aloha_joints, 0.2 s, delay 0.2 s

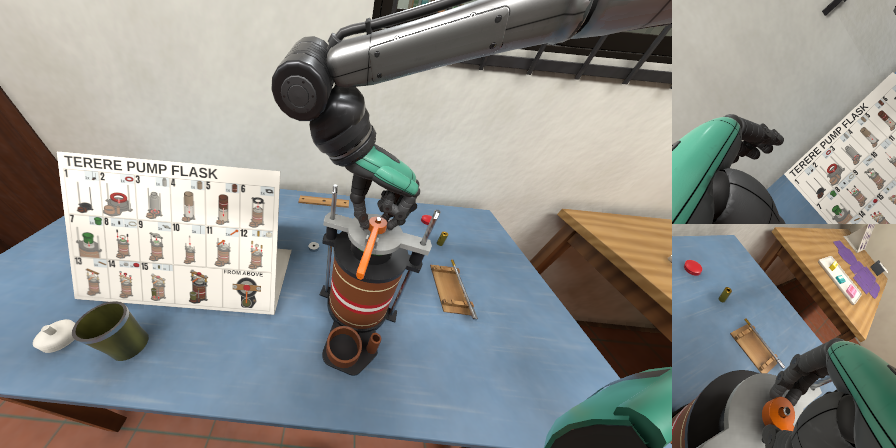R joints 155 30 -127 112 115 -109 154, 431 -196 247, -5 -4 -100, -8 -100 4, 24, tips 15 28 124, 24 65 125, 6 68 125, -10 43 56, -22 41 51. L joints 76 76 0 99 106 -96 -7, 431 371 471, 30 -21 -93, -76 54 -36, 96, tips 15 12 123, 21 -106 124, 4 -106 125, -13 -107 122, -28 -104 102. Torso joints 161. Base. Head -19 27. Camera 190 -29 470, 71 -29 -64, -31 -95 8
[1.330, 1.319, -0.009, 1.735, 1.856, -1.669, -0.118, 1.00, 0.015, 0.012, 0.123, 0.021, -0.106, 0.124, 0.004, -0.106, 0.125, -0.013, -0.107, 0.122, -0.028, -0.104, 0.102, 2.697, 0.529, -2.221, 1.951, 1.999, -1.895, 2.688, 0.25, 0.015, 0.028, 0.124, 0.024, 0.065, 0.125, 0.006, 0.068, 0.125, -0.010, 0.043, 0.056, -0.022, 0.041, 0.051, 0.161, 0.000, 0.000, 0.000, -0.327, 0.474]

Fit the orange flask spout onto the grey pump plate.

[1.332, 1.318, -0.010, 1.734, 1.856, -1.669, -0.118, 1.00, 0.015, 0.012, 0.123, 0.021, -0.106, 0.124, 0.004, -0.106, 0.125, -0.013, -0.107, 0.122, -0.028, -0.104, 0.102, 2.757, 0.524, -2.201, 1.902, 2.038, -1.956, 2.630, 0.40, 0.015, 0.019, 0.124, 0.024, 0.074, 0.125, 0.006, 0.075, 0.125, -0.010, 0.042, 0.058, -0.021, 0.041, 0.051, 0.161, 0.000, 0.000, 0.000, -0.326, 0.474]
